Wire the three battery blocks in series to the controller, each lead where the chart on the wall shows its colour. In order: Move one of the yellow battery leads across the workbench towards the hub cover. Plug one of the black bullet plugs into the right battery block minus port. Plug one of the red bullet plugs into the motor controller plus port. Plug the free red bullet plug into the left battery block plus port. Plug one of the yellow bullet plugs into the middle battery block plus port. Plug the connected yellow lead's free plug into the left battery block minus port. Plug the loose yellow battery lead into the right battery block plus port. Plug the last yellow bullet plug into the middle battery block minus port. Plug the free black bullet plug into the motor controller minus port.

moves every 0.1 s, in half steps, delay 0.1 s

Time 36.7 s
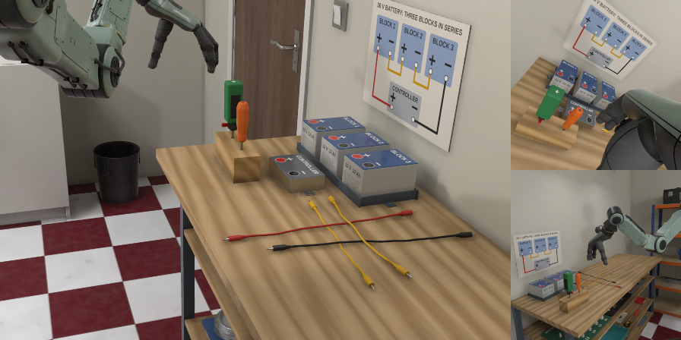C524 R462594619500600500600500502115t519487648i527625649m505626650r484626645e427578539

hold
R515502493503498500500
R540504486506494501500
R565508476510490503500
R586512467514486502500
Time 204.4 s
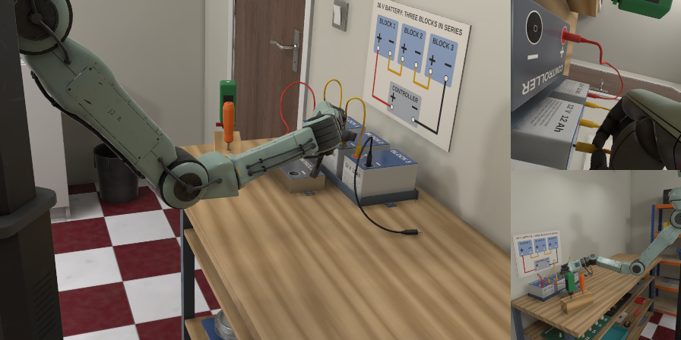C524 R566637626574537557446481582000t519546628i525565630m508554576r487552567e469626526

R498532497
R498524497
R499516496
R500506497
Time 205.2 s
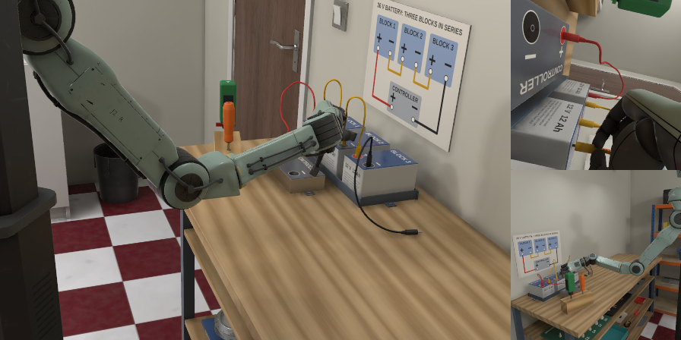C524 R566637627574538556447482583000t519546629i525564630m508554576r487552567e469626526

R499500498t506522486i505479486
R500500500t505515491i503487491m500500502r500498503
Rt503502497i500501497m500499505r500496508
Rt503493500i499509500m500499511r500497512
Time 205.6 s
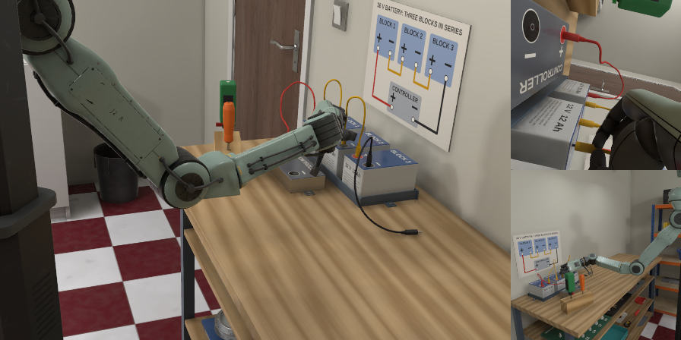C524 R566637627574538556447482582000t520546629i525564630m508554577r487551569e469626526

R499498498t503492501i499511501m500499506
R498496501t502492501i498510502m500500503
R498496501t500497500i499503500m500500503
Rm500500505
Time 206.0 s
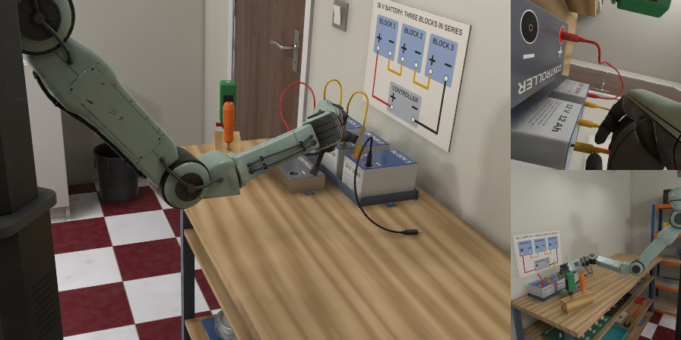C524 R566636627573538556447482582008t523537629i523576631m508552585r487549580e469626526

Ri500498500
Rt500501500
Rt500502500
Rt500504500i501496500
Ri501495500
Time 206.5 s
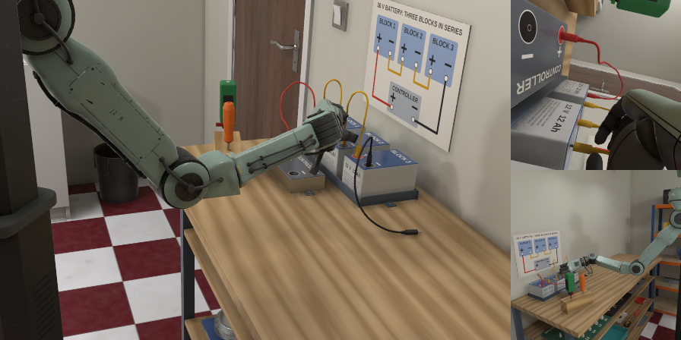C524 R565636627573538556446482582006t522539629i524574631m508552590r487549580e469626526

Rt500503500i501495500
Rt500503500i500495500
Rt500503500i500495500
Rt500503500i500495500
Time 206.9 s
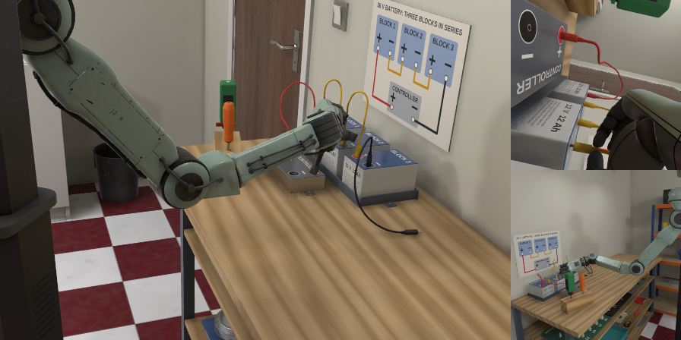C524 R566636627573538556447482582000t522542629i524568631m508552590r487549580e469626526

Rt500499500i500499500
Rt501509495i502491495m500500498r500500498
Rt502518490i503484489m500499496r500500496
Rt504524486i505479485
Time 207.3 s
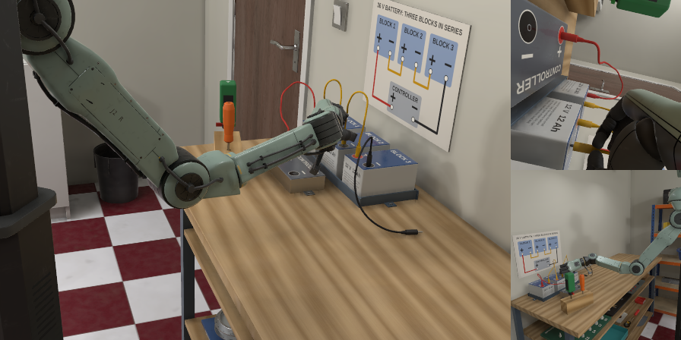C524 R566636627574538556447482583000t522543629i525565630m508552589r487549578e469626526

Rm500500496r500500497
Rt505523486m500500496r500500497
Ri504480487m500500496r500500497
Rm500500496r500501497
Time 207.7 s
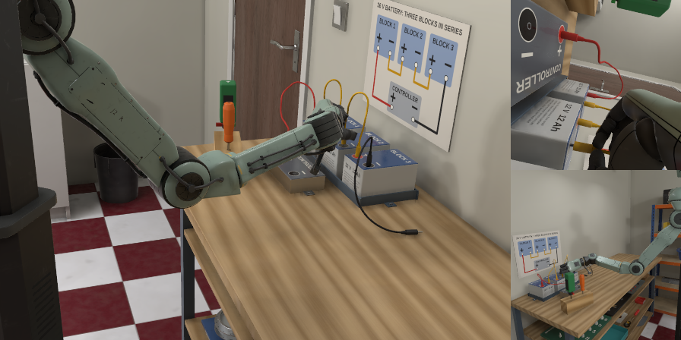C524 R566636627574538556447482582000t521545629i525564630m508552583r487549574e469626526

Rm500500496r500501497
hold
Rt505523485i504479486m500501497r500501497
hold
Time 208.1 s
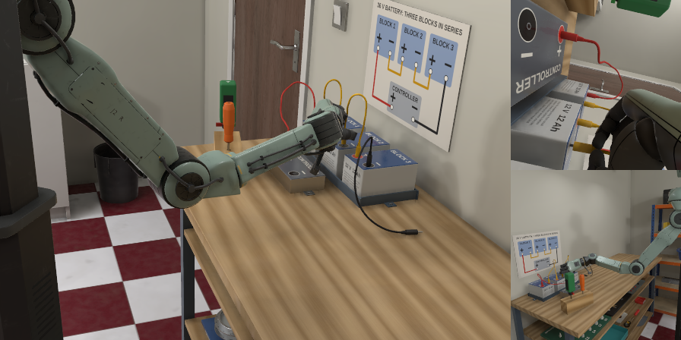C524 R566636627574538556446482582000t521545629i525564630m508552579r487550571e469626526

hold
Rm500501498r500501498
hold
R502502499
hold
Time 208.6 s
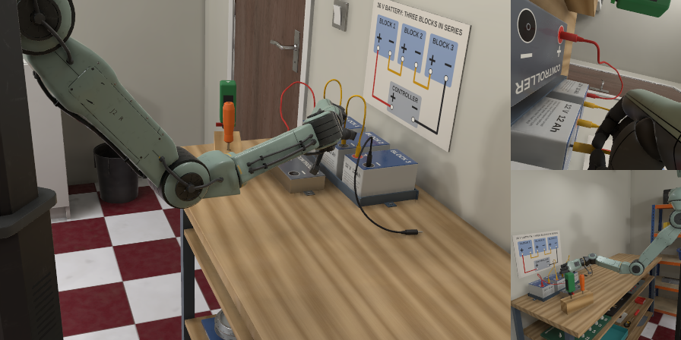C524 R566636627573538556446481582000t520545629i525563630m508554576r487551567e469626526

R503506498
R503512498
R500520497
R499524496
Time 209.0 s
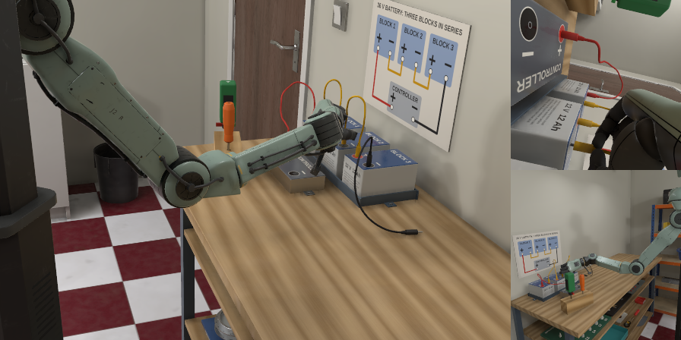C524 R566636627574537556446481582000t520546628i525564631m508554576r487551567e469625526

R500526497
R500526497
R500526497
hold
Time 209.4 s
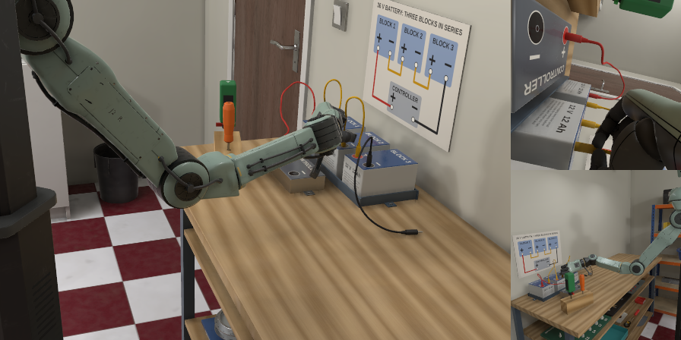C524 R566638627574537556446481582000t519546628i525564631m508554576r487551567e469626526

hold
R502512499
R502506499
R503500500
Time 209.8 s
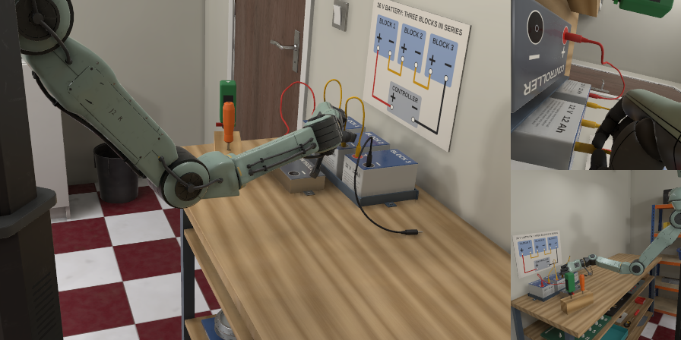C524 R566638627573538556447481582000t519546628i525564631m508554576r487551567e469626526

R503496500
R502496499
R502496499
hold
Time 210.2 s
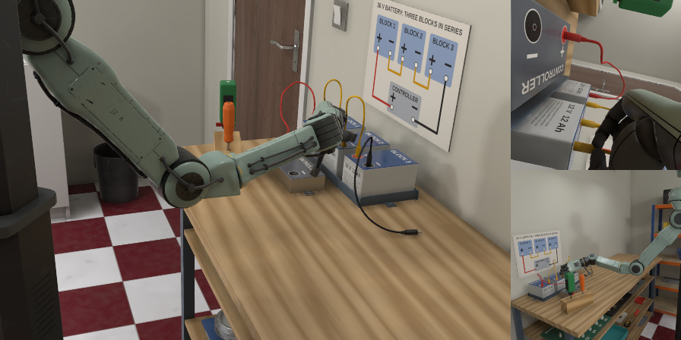C524 R566638627573538556447481582000t520546628i525564631m508554576r487551567e469626526

hold
R500500500t505519488i504482487m500500501r500500501
Rt503507495i501495494m500499506r500498505
Rt503493501i499510499m500498509r500497508
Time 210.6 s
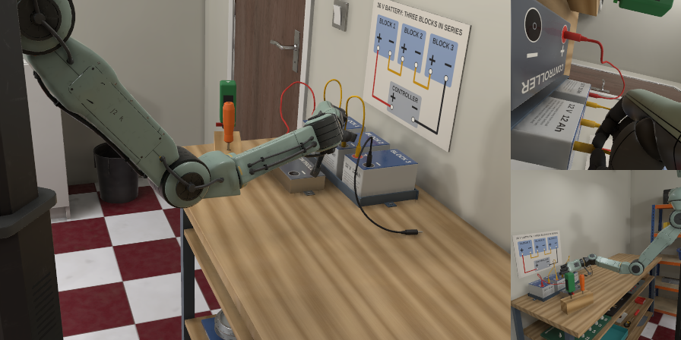C524 R566637627573538556447481582000t520546628i525564630m508554576r487551568e469626526

Rt502488501i498515500m500499507r500499507
R498498501t502486502i498516502m500500504r500499507
R497498500t500492501i499508501m499501506r500499505
R496496498t500498500
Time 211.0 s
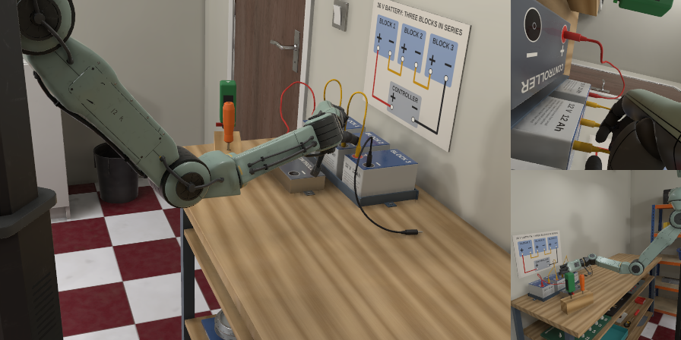C524 R566637627574538556447482583014t522533629i523580630m508552585r487549577e469626526

R492496493i500499500
R482492486m500500501
R470486478
R464478470
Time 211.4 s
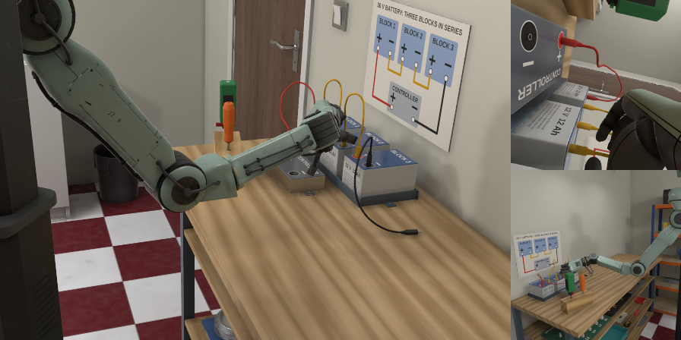C524 R563636625573538556447482582014t522533629i523580631m508553590r487548579e467627525

R463472463
R476474453
R489478447501502502500
R497482454503508508500
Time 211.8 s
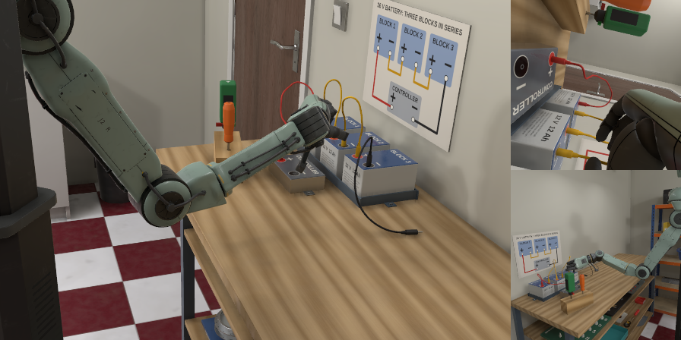C524 R556630615574538556447482583014t522533629i523580631m508553590r487548579e461632520

R501486466506516513500
R500488472508522519500
R503486472510524523500
R504486469511526524500
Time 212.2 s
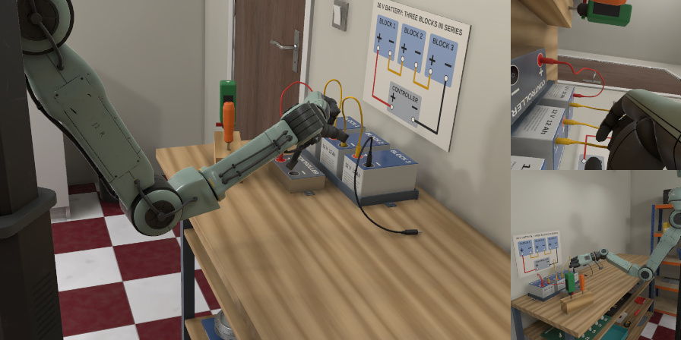C524 R557627607575545548461472588014t522533629i523580631m508553590r487548579e457635516

R504484469513528523500
R502486470512528521500
R502486470512526521500
R503484472512526521500
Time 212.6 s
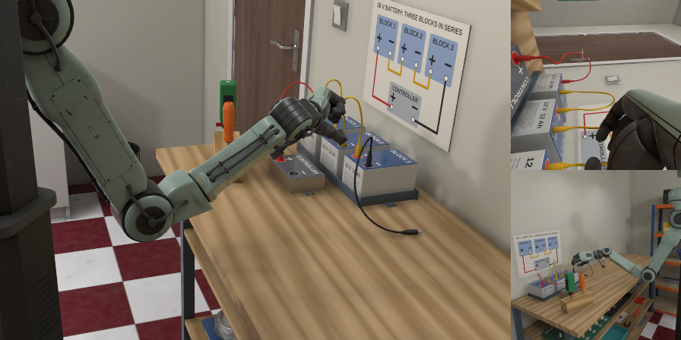C524 R557624600575555537486459590014t522533629i523580631m508553590r487548579e453637514

R505486471512528521500
R504488469512528521500
R504488469513526520500
R505488471513528520500
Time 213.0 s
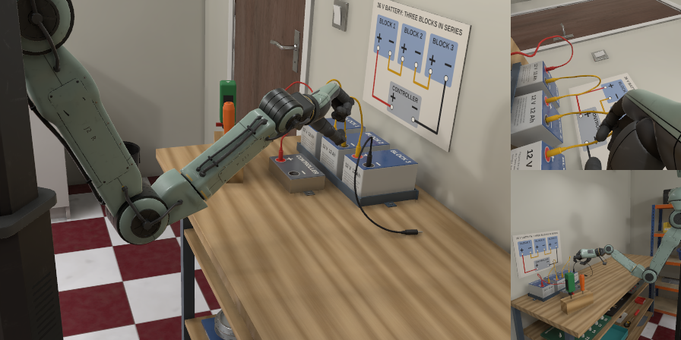C524 R558622593572564527512450586014t522533629i523580631m508553590r487548579e451638513

R506490469513528520500
R506492469515528519500
R506492469515530519500
R506494469513530520500
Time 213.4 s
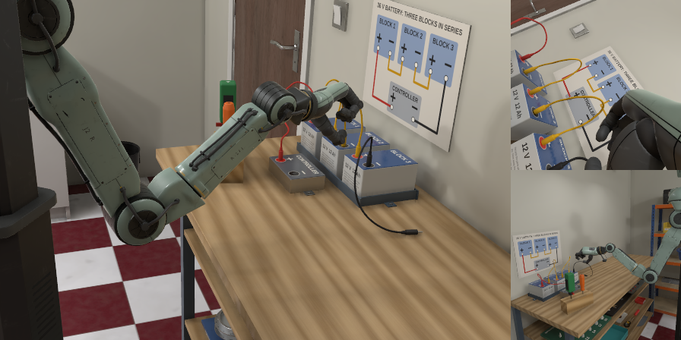C524 R560620585566572521537445575014t522533629i523580631m508553590r487548579e450639513

R506496469514528517500
R508500468514530517500
R508502468514530517500
R509502470512530516500
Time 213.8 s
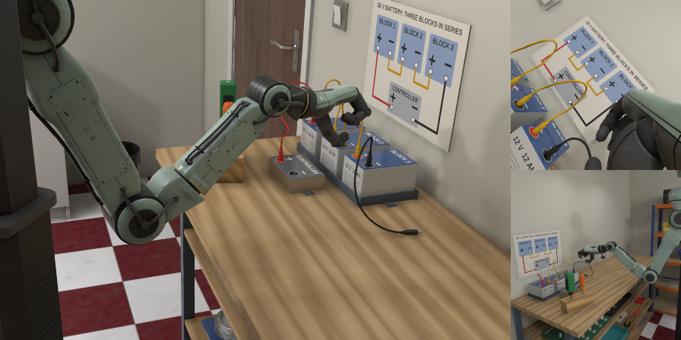C524 R561620578559579515560444557014t522533629i523580631m508553590r487548579e450639514

R509504470512530516500
R509506470512530516500
R509506470514530514500
R509508470514532514500
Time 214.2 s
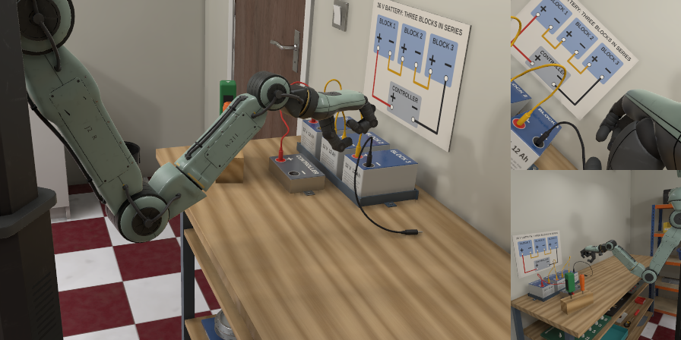C524 R563621571552585511578448535014t522533629i523580631m508553590r487548579e451638515

R511510469514532514500
R511512469513532513500
R514514469513532513500
R514514469514530512500
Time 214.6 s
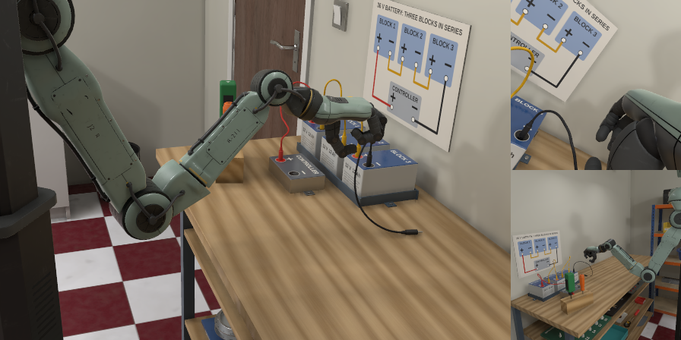C524 R565624564545589509589455509014t522533629i523580631m508553590r487548579e452637516

R515516468514532512500
R516518469514532512500
R518518471513532510500
R518520471513532510500
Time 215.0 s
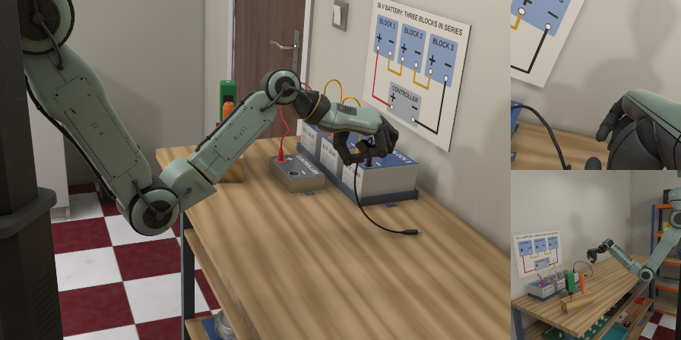C524 R569628557539592510591463482014t522533629i523580631m508553590r487548579e455636517

R518522471514532512500
R519524472515532509500
R520526474515532509500
R521530478515532509500
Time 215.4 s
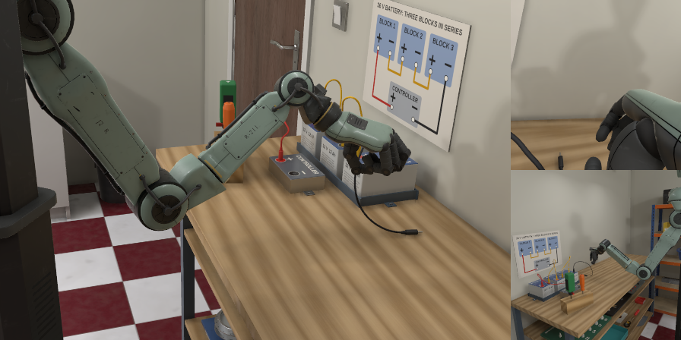C524 R573633551534593512586474456014t522533629i523580631m508553590r487548579e460634518

R522530483513534507500
R520532487513534507500
R520536490513534507500
R519538495512534506500
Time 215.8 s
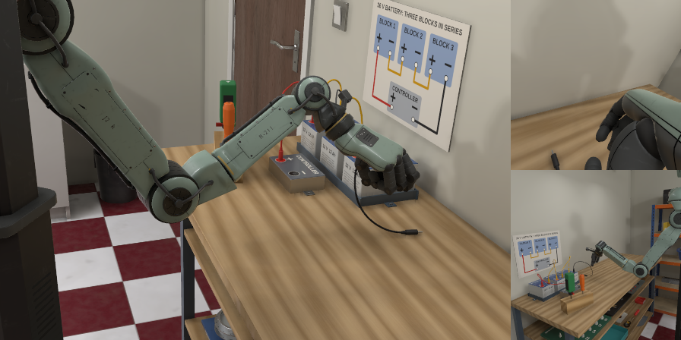C524 R577640547532594514573485433014t522533629i523580631m508553590r487548579e465630520

R518540501512534503500
R516544508512534503500
R516544510511534504500
R514546514510534503500
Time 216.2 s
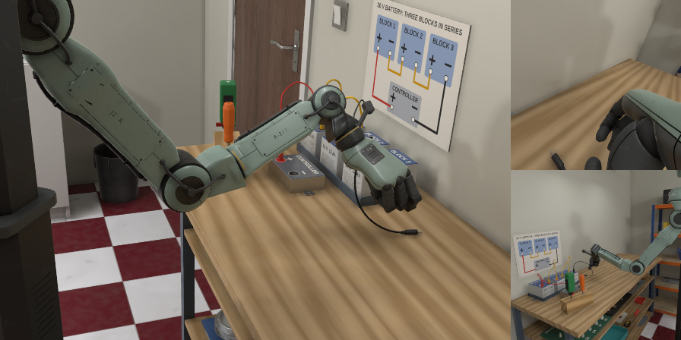C524 R581650548533593515553495415014t522533629i523580631m508553590r487548579e470626524

R512546516510534500500
R511542514510530500500
R507534512508524501500
R503518508504514502500
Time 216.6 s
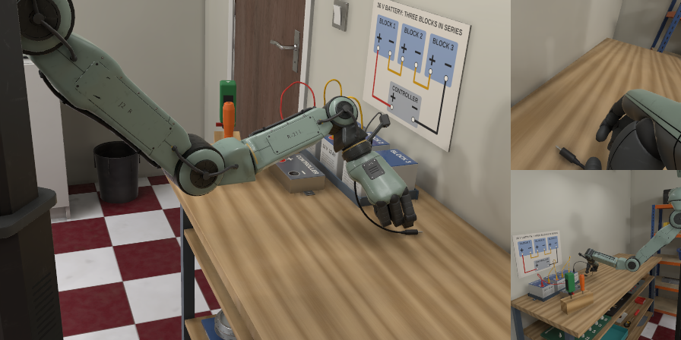C524 R584660551536592513531502405014t522533629i523580631m508553590r487548579e476620529

R500504503
hold
hold
R519510505502498499500
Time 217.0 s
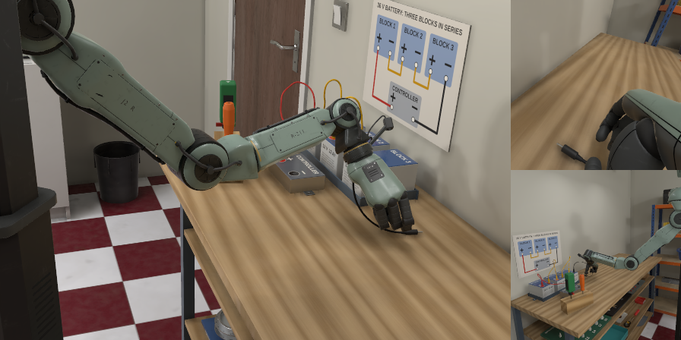C524 R584661551536593513527503404014t522533629i523580631m508553590r487548579e478618530

R539524510
R540530512500496500500
R530534509
R515530503502498499500
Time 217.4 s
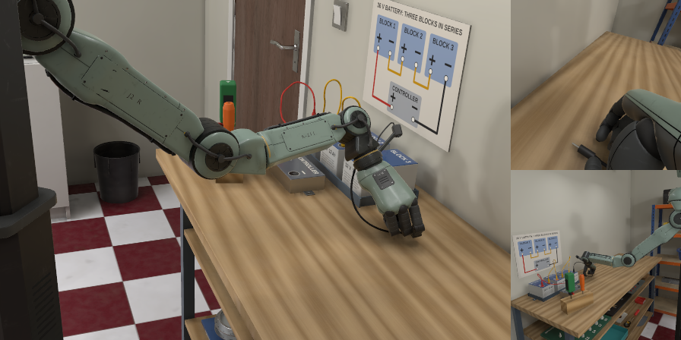C524 R591667553535593514529504404014t522533629i523580631m508553590r487548579e482613532

R506522501
R500512500
hold
hold
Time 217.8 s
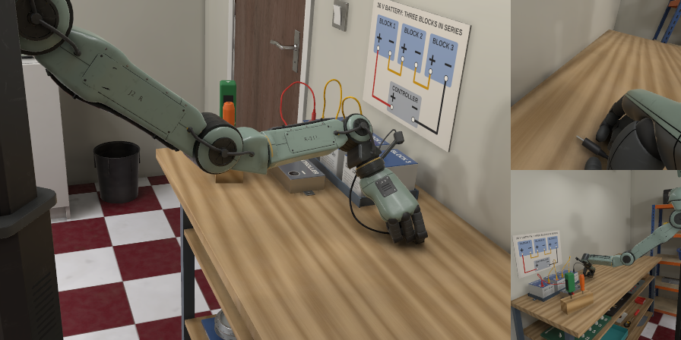C524 R593670554536592515529504404014t522533629i524579630m508553590r487548579e484610532

hold
hold
hold
Ri499501502
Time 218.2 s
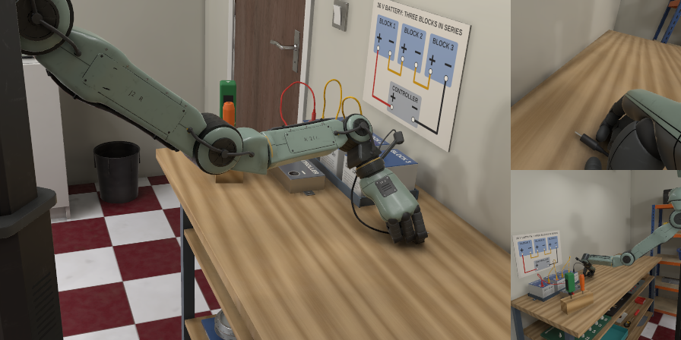C524 R593670554536592515529504404014t522533629i523579630m508553590r487548579e484610532

Rt500501500
hold
hold
hold
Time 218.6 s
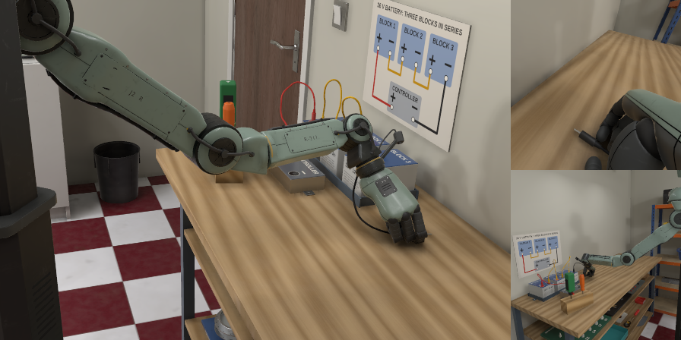C524 R593670554536592515529504404013t522534629i523579630m508553590r487548579e484610532

hold
hold
hold
Ri499502502
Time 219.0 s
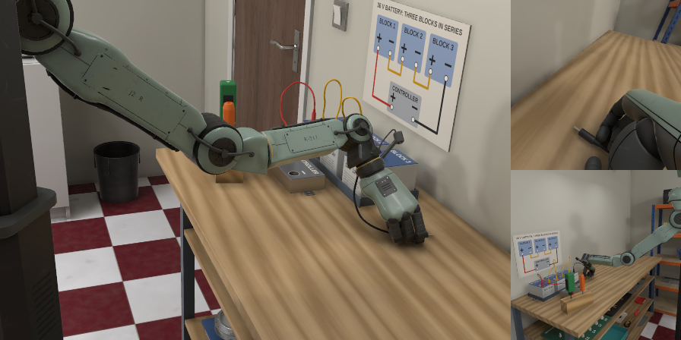C524 R593670554536592514529503404013t522534629i523579630m508553590r487548579e484610532

R500508500
R506502498
R512496496t500499500
R521496491
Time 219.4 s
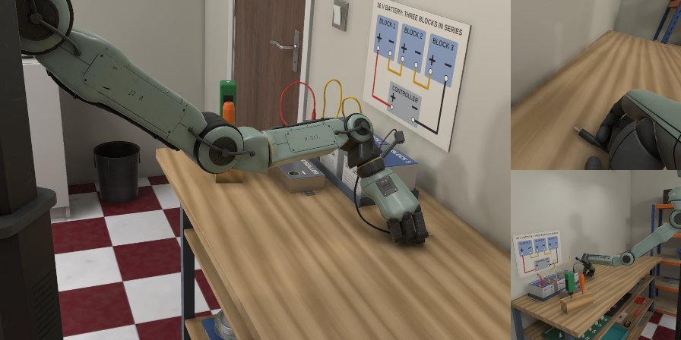C524 R594669553536592515529504404013t522534629i523579631m508553590r487548579e485610533

R527500489
R521506491i500500499
R509510495
R503510498
